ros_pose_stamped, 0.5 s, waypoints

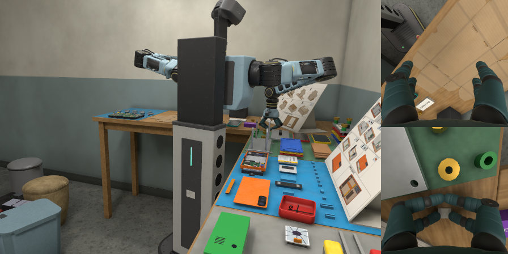R 400 -146 -6, 0 0 -100, -5 100 0, 0, tips 19 -7 109, 19 7 108, -19 15 109, -19 -15 109. L 331 370 154, 0 0 -100, 50 87 0, 112, tips 19 66 131, 19 -66 131, -19 -66 131, -19 66 131. Base. Camera -1024 -600 321, 80 56 -21, 58 -82 1
right_pose: {position: {x: 0.4004, y: -0.1463, z: -0.0065}, orientation: {x: 0.026, y: -1.000, z: 0.002, w: 0.000}}
right_gripper: {position: 0.0000}
right_thumb: {thumb_x: 0.0186, thumb_y: -0.0068, thumb_z: 0.1086}
right_index: {index_x: 0.0186, index_y: 0.0066, index_z: 0.1085}
right_middle: {middle_x: -0.0186, middle_y: 0.0146, middle_z: 0.1091}
right_ring: {ring_x: -0.0186, ring_y: -0.0148, ring_z: 0.1092}
left_pose: {position: {x: 0.3311, y: 0.3696, z: 0.1540}, orientation: {x: -0.258, y: -0.966, z: 0.002, w: 0.000}}
left_gripper: {position: 0.1117}
left_thumb: {thumb_x: 0.0186, thumb_y: 0.0661, thumb_z: 0.1311}
left_index: {index_x: 0.0186, index_y: -0.0660, index_z: 0.1311}
left_middle: {middle_x: -0.0186, middle_y: -0.0660, middle_z: 0.1311}
left_ring: {ring_x: -0.0186, ring_y: 0.0661, ring_z: 0.1311}
base: {forward: 0.0000, left: 0.0000, turn_left: 0.000}

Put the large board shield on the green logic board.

right_pose: {position: {x: 0.3830, y: -0.1218, z: 0.0735}, orientation: {x: 0.026, y: -1.000, z: 0.002, w: 0.001}}
right_gripper: {position: 0.0006}
right_thumb: {thumb_x: 0.0186, thumb_y: -0.0059, thumb_z: 0.1080}
right_index: {index_x: 0.0186, index_y: 0.0049, index_z: 0.1072}
right_middle: {middle_x: -0.0186, middle_y: 0.0115, middle_z: 0.1077}
right_ring: {ring_x: -0.0186, ring_y: -0.0115, ring_z: 0.1078}
left_pose: {position: {x: 0.3313, y: 0.3687, z: 0.1542}, orientation: {x: -0.258, y: -0.966, z: 0.001, w: 0.000}}
left_index: {index_x: 0.0186, index_y: -0.0661, index_z: 0.1311}
left_middle: {middle_x: -0.0186, middle_y: -0.0661, middle_z: 0.1310}
left_ring: {ring_x: -0.0186, ring_y: 0.0661, ring_z: 0.1310}
base: {forward: 0.0003, left: 0.0000, turn_left: 0.001}
